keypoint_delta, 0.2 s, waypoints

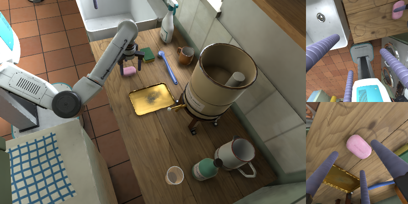R -59 783 649, 0 100 0, -37 0 93, 95. L -246 556 876, 0 100 0, 39 0 -92, 116. Camera 849, 8 87 49, 100 -9 0

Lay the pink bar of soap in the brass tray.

R498502504507500483493500518 L500500499500500501500500501
